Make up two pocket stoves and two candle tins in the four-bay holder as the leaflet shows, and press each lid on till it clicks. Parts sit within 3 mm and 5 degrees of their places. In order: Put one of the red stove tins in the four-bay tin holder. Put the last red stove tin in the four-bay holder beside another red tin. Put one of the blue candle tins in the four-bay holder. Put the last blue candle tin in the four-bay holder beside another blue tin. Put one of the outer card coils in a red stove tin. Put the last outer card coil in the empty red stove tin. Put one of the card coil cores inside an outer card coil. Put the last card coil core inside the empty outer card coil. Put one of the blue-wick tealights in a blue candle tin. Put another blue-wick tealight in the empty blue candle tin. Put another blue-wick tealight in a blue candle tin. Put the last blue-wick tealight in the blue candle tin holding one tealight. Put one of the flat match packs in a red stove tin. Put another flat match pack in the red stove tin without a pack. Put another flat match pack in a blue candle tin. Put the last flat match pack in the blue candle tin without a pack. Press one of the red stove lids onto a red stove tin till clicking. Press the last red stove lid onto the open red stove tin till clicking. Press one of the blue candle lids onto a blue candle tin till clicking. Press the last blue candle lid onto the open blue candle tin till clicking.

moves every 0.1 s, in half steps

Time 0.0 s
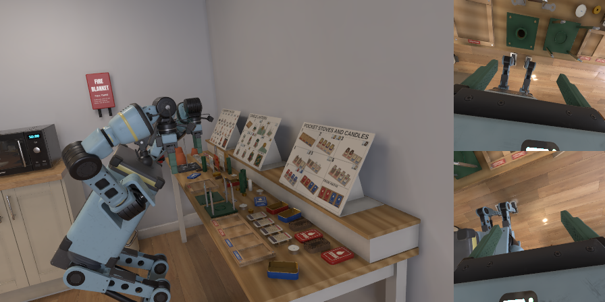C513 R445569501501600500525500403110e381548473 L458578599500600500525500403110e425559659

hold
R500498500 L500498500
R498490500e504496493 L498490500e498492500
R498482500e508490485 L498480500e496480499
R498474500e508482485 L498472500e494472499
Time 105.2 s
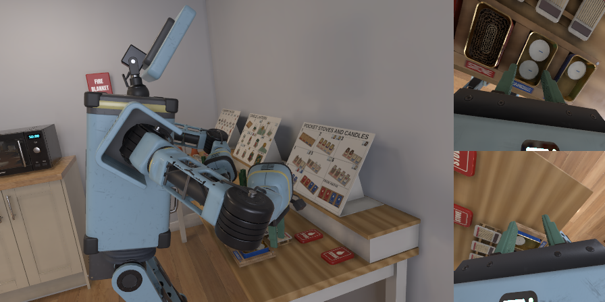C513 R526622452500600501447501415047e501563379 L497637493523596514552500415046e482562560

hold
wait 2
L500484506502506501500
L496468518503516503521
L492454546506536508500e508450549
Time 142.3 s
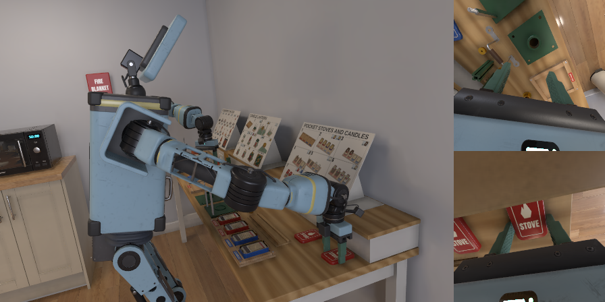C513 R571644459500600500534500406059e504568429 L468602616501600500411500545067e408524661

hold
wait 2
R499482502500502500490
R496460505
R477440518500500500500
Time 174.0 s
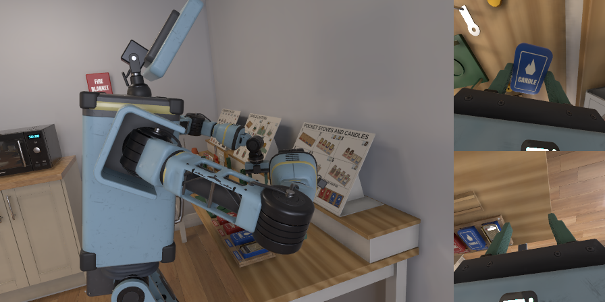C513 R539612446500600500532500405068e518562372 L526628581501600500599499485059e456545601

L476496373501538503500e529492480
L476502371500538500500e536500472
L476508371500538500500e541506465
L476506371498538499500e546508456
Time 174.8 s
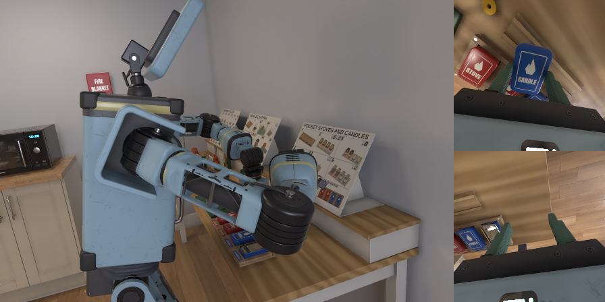C513 R539612446500600500532500405068e518562372 L517628523501600501573500432059e475547583

L476506373497538501500e550514417
L476506373500538500500e546514410
L476508373500538500500e542516402
L479510376500538500500e534518400
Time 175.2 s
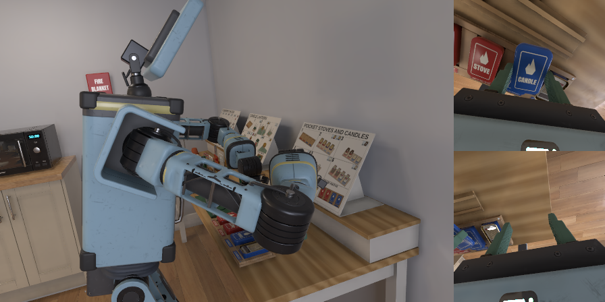C513 R539612446500600500532500405068e518562372 L512630495500600500551500414059e486550563

L480516391500532500500e525518407
L484518413498526499500
L490520444498518499500
L494520473498510499500
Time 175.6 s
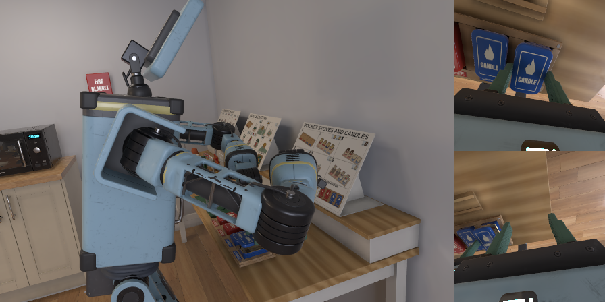C513 R539612446500600500532500405068e518562372 L509633476500600500532500405059e490554547

L497512491
hold
hold
L504504499
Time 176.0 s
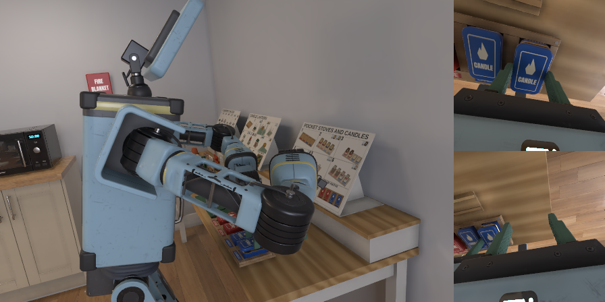C513 R539612446500600500532500405068e518562372 L508635474500600500531500405059e490555546

L504506499
L504506499502500501500
L503508499
L502514501
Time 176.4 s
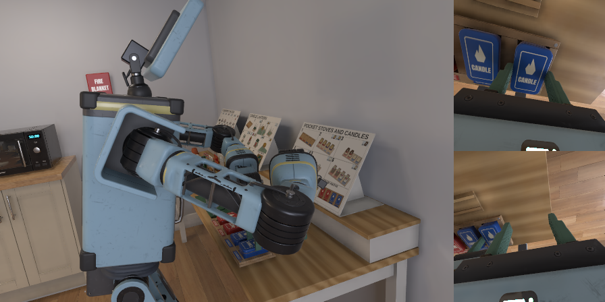C513 R539612446500600500532500405068e518562372 L509637474500600501531501405059e490556545

L500518500
L500514500
L500508500
hold
hold
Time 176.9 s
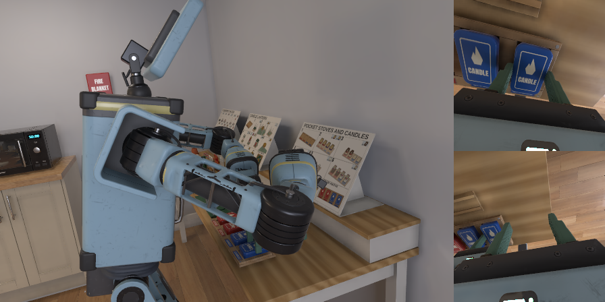C513 R539612446500600500532500405068e518562372 L509639474500600500531500405059e489558544

L500510500
L500514500
L500520500
L499524502
L500524500
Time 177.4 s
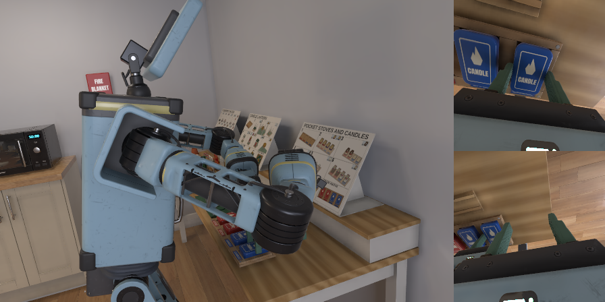C513 R539612446500600500532500405068e518562372 L509639474500600500531500405059e489558544

L500522500
L500512500
L500504500499500502510
L500502500499500502509
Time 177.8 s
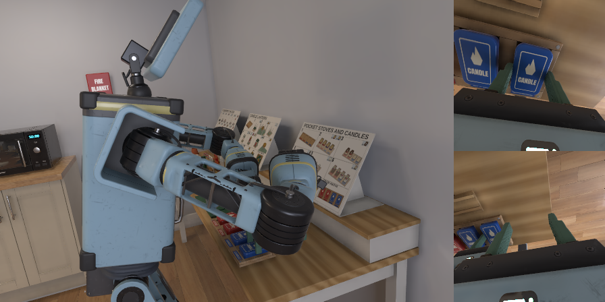C513 R539613446500600500532500405068e518562372 L509639474500600501531501405059e489558544

hold
hold
hold
hold
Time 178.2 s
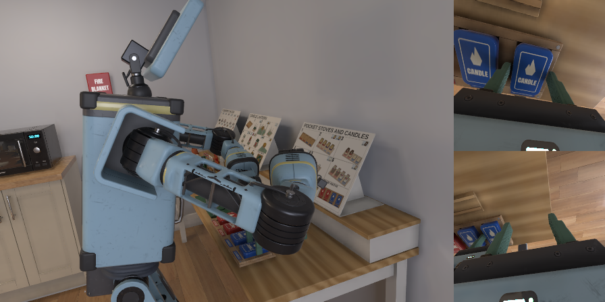C513 R539612446500600500532500405068e518562372 L509640474499600501531501405068e489558544

L500484500
L497466503500500500522e506474508
L488444513e505458525
L476428528e503452543
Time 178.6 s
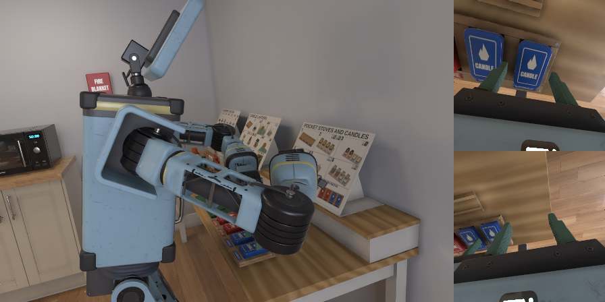C513 R539612446500600500532500405068e518562372 L508633475500600500531501405085e490553547

L466424542
L458430547500500500500
L461438544
L465450537
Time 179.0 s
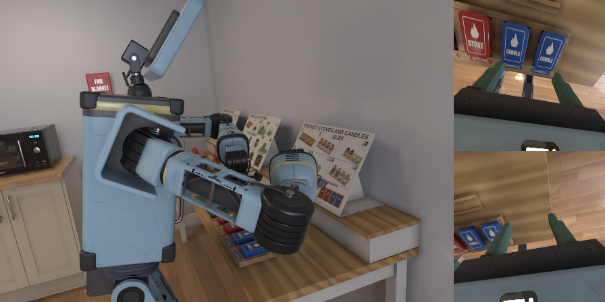C513 R539612446500600500532500405068e518562372 L500617484500600500531500405090e489544559

L475466526
L486478517
L493490508
hold
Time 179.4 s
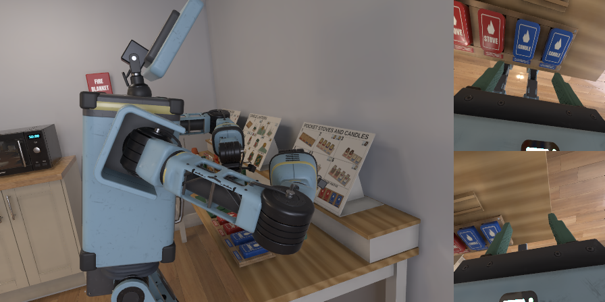C513 R539612446500600500532500405068e518562372 L496612488500600500531500405090e487541564

hold
hold
hold
hold
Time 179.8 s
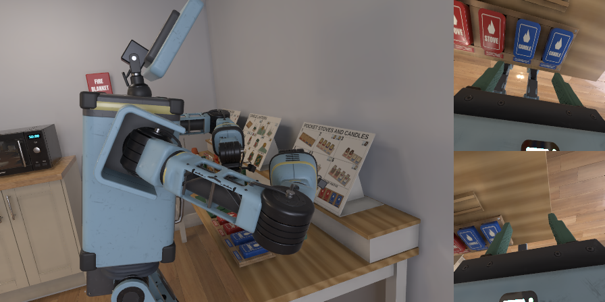C513 R539612446500600500532500405068e518562372 L496612488500600500531500405090e487541564

hold
hold
hold
hold
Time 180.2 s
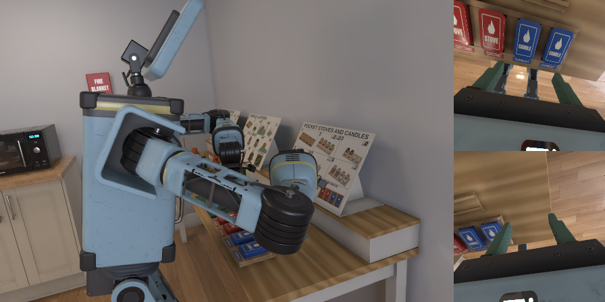C513 R539612446500600500532500405068e518562372 L496612488500600500531500405090e487541564

done
